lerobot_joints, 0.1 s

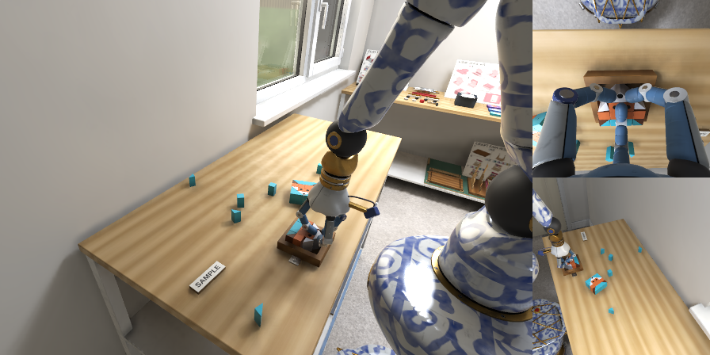R joints -11 18 -15 141 19 20 -80, 357 -10 40, 4 2 -100, 51 86 4, 15, tips 0 -16 133, 14 7 132, -12 7 133. Torso joints 510. Base. Camera 247 479 489, 40 -75 -52, -87 -50 5
{"j1.pos": -10.9, "j2.pos": 18.4, "j3.pos": -15.2, "j4.pos": 141.2, "j5.pos": 18.9, "j6.pos": 19.7, "j7.pos": -80.4, "grip.pos": 10, "thumb_x.pos": 0.0, "thumb_y.pos": -16.3, "thumb_z.pos": 132.5, "index_x.pos": 13.5, "index_y.pos": 7.1, "index_z.pos": 132.4, "middle_x.pos": -12.2, "middle_y.pos": 7.2, "middle_z.pos": 133.0, "t1.pos": 510.0, "forward.pos": 0.0, "left.pos": 0.0, "turn_left.pos": 0.0}

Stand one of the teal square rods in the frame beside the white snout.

{"j1.pos": -11.7, "j2.pos": 17.3, "j3.pos": -16.2, "j4.pos": 140.9, "j5.pos": 17.6, "j6.pos": 21.2, "j7.pos": -79.3, "grip.pos": 22, "thumb_x.pos": 0.0, "thumb_y.pos": -25.3, "thumb_z.pos": 132.5, "index_x.pos": 22.5, "index_y.pos": 12.1, "index_z.pos": 132.4, "middle_x.pos": -22.2, "middle_y.pos": 13.2, "middle_z.pos": 132.9, "t1.pos": 510.0, "forward.pos": 0.0, "left.pos": 0.0, "turn_left.pos": 0.0}
